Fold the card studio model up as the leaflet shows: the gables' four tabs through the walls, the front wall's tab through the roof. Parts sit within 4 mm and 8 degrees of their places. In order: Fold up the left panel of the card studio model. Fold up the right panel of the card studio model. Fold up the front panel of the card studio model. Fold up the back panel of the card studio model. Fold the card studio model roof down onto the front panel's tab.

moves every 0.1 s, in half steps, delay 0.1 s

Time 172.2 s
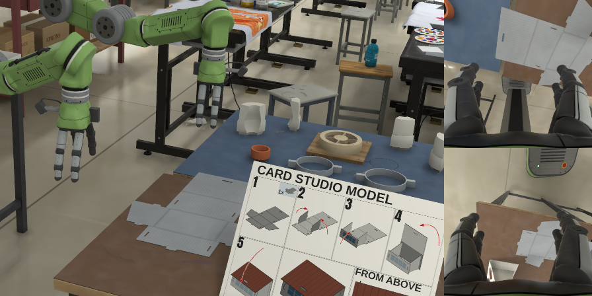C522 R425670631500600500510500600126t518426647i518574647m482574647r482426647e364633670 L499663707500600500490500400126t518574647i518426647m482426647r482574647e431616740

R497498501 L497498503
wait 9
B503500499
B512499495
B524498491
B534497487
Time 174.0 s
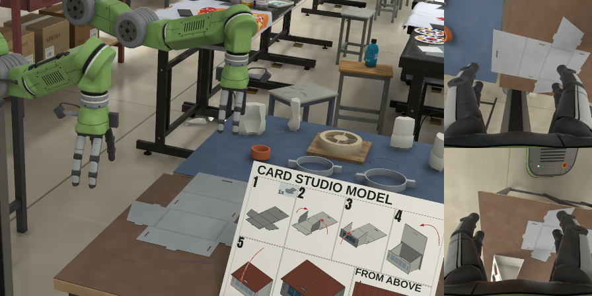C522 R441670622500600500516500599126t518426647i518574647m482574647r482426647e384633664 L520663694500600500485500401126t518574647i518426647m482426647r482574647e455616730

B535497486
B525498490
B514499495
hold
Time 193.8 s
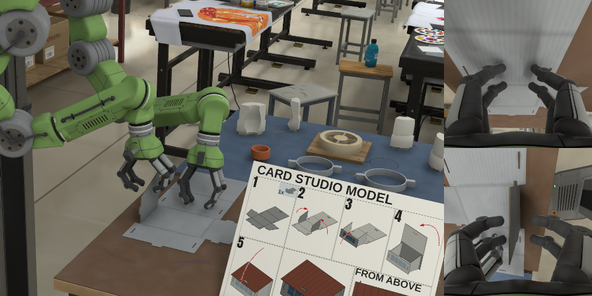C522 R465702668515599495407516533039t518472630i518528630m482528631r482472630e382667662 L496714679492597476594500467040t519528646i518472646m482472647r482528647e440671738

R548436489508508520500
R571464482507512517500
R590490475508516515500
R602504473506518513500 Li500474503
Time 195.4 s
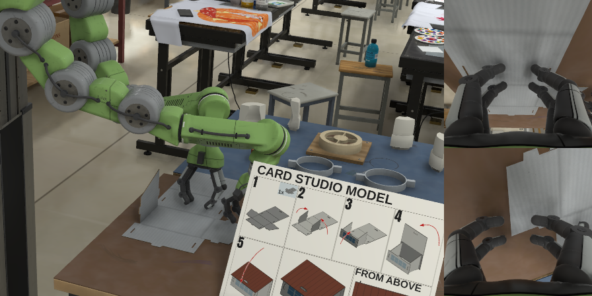C522 R526717653486599509420483558039t518472630i518528630m482528631r482472630e458644655 L496714679492597477594500467041t519528646i518471646m482472647r482528647e440671738

hold
R499504502
hold
Rr500500501
Rt500499501
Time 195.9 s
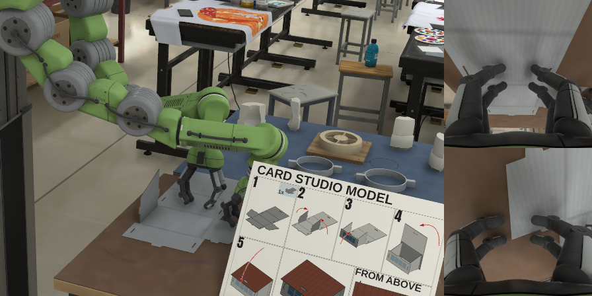C522 R526719652487599509420484558039t518473630i518528630m482528631r482472630e457646655 L496714679492597477594500467040t519528646i518472646m482472647r482528647e440671738

R492502506r500499501
R486502510r500499501
R483502513
R483502513 Li500477503
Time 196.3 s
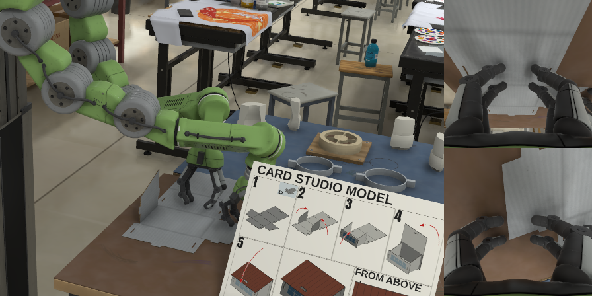C522 R524719654488599509420485558040t518472630i518528630m482528631r482472631e456647656 L496714679492597477594500467040t519528646i518472646m482472647r482528647e440671738

R488502511
R491502508
hold
R494498506t500502500
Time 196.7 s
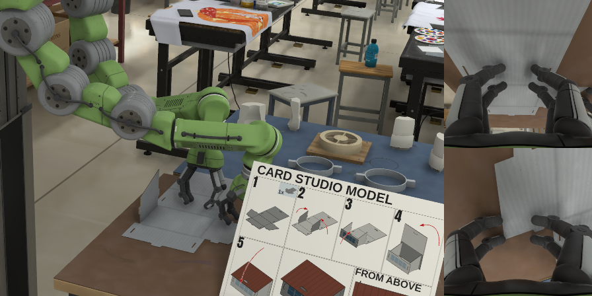C522 R523719655488599509420485558042t518470631i518528630m482528631r482470631e454649657 L496714679492597477594500467041t519528646i518471646m482472647r482528647e440671738

R494494506504500501500t500503500r500502500
R494488504504500499500t500499500i500498500m500498500r500503499 Li500478504
R492478504508500496500t500505498i500490497m500490497r500511496 Li500479504
R490466505510498495500t500510496i500483493m500483493r500519492 Li500480504
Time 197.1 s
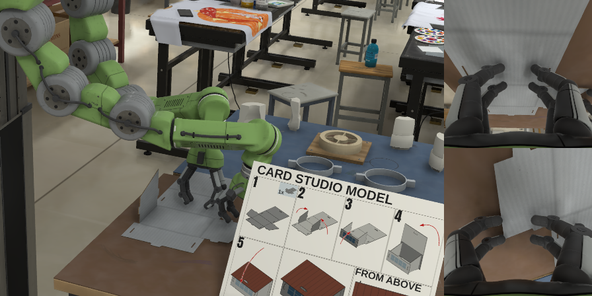C522 R522716655489599512420485557040t518469632i518525630m482525630r482470631e452650656 L496714679492597477594500467042t519528646i518470647m482472647r482528647e440671737

R485460506515496494500t500513495i500482491m500482491r500522490
R480458508515494494500t500506498i500493497m500493497r500513495 Li500484502
R474462508515492494500t500503500i500498502m500498502r500509499 Li500488502
R472462508515492494500t500492503i500518507m500517507r500485506 Li500490502
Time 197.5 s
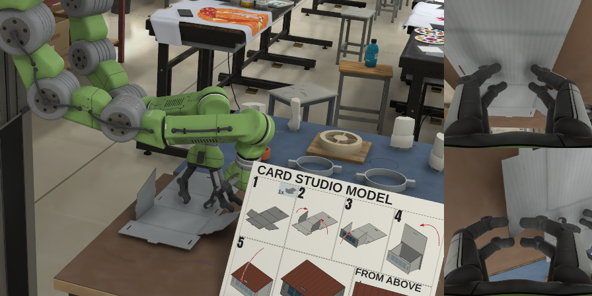C522 R520708656493598520417484553016t518479628i518511624m482511624r482487624e448650655 L496714679491597477594501467048t519528646i518464648m482472647r482528647e440671737

R470466509512490496500t500491503i500517506r500485506 Li500492502
R470468509510488495500t500491504m500514504 Li500494502
R486470497507492498500t500495502 Li500495502
R507480485 Li500497502
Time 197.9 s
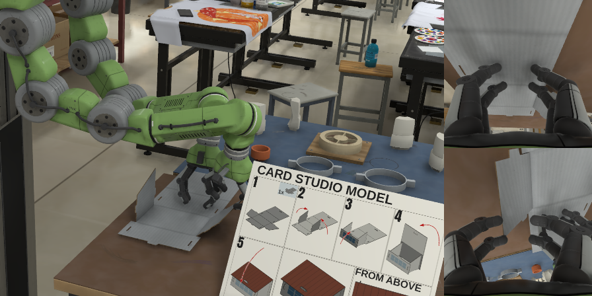C522 R514701658496596527413484546042t518469632i518527630m482526630r482473631e442651654 L496714679491597477595501467047t519528646i518464648m482472647r482528647e440671737

R536514480494508506500t500502498 Li500497502
R555552480484516509500t500504498 Li500498502
R551572487479516512500 Li500499502
R535574495478512510500 Li500501502
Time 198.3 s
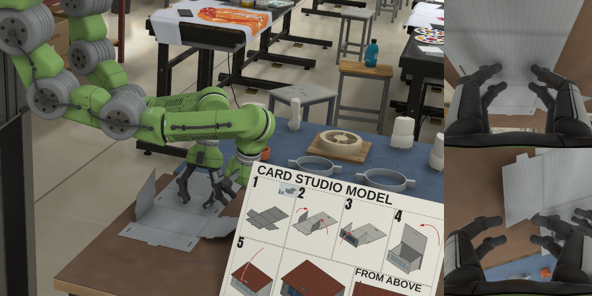C522 R522706654492597521417482553041t518471631i518528630m482528631r482472631e449648653 L495714679491597477595501468047t519528646i518465647m482472647r482528647e440671737

R517556499481506506500 Lt500498500i500504500m500504499r500496499
R504534501489502503500 Lt500494499i500511498m500509498r500491498
R499516502 Lt500491498i500517496m500514496r500486496
Lt500490498
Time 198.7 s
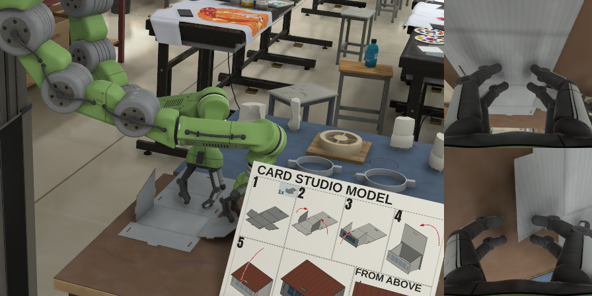C522 R525717653488599512420483557040t518472631i518528630m482528631r482472631e456647655 L495714679491597477595501468046t518527646i518465646m482477646r482523646e440671737

Lt500493499i500515498m500504499r500496499
Lt500498500i500506500m500497501r500503501
Lt500502501i500499501m500494502r500506502
Lt500503502i500497502m500493502r500507502
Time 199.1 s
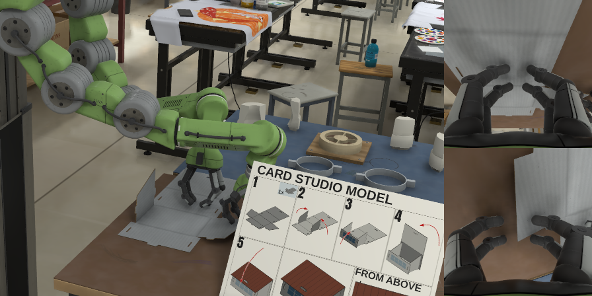C522 R525717653488599511420484557040t518472631i518528630m482528631r482472631e456647655 L496714679493597476595499468026t518521644i518479644m482483644r482517644e439672738

R489502507497500501500 Lt500504502i500495503m500494502r500506502
R468508519 Lm500495501r500505501
R460506527 Lt500504502
R470488520505500497500 Li500493502m500497500r500503500
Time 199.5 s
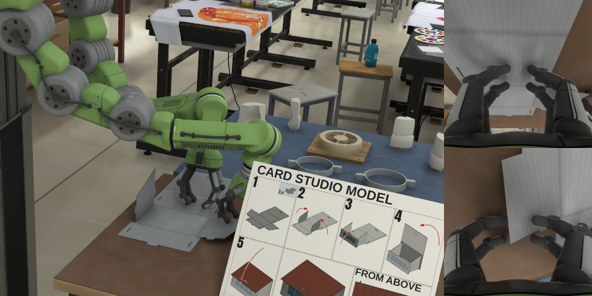C522 R521718655488599510420484558040t518472631i518528630m482528631r482472631e453650656 L496714679493597476595499468026t518522645i518480644m482476646r482524646e439672738

R484468509510498495500
R486460504515496494500
R481460506515494494500 Lt500504501
R479460508515492492500
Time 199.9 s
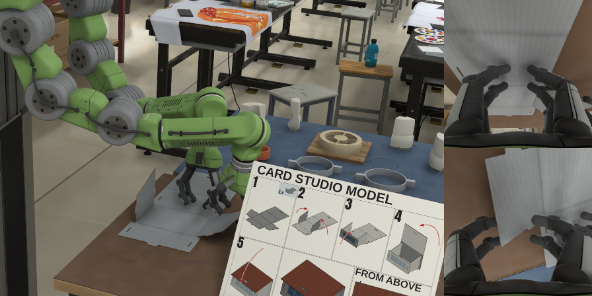C522 R517711658492598517418484555040t518472631i518528630m482528631r482472631e446653656 L496714679493597476595498468026t518522645i518480644m482474646r482526646e439672738

R470464503505482497500
R455474489483462507500 Li500493503
R442482485472454514500
R433488492482472517500
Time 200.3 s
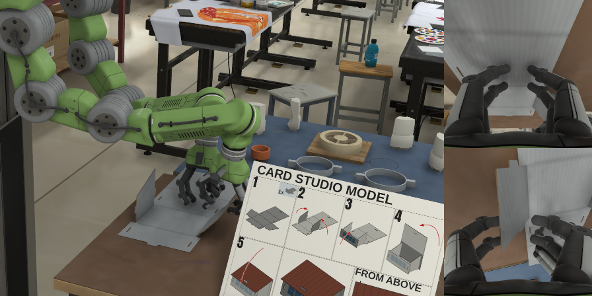C522 R507704656487599509408485535040t518472631i518528630m482528631r482472631e439651658 L496714679493597476595499468026t518523644i518480644m482474646r482526646e439672738

R429492504496490518500
R432494509503498516500e465474503 Lm500499500e499504502
R437498513505500516500e469466504 Lr500501500e499506504
R442506516505500516500e473472504 Le499508504
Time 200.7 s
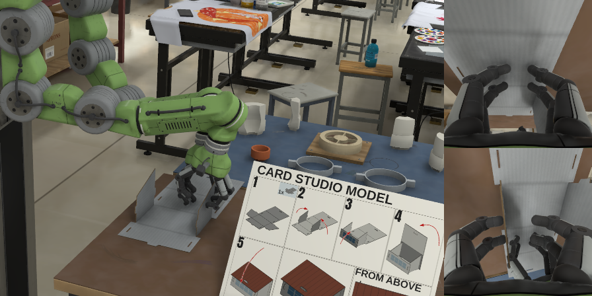C522 R493703658477597509408475532040t518472631i518528630m482528631r482472631e431646659 L496714679493597476595499468026t518523644i518480644m482473646r482526646e439672738

R445516520503500516500
R449526519504500514500
R457536515503500509500
R465542511
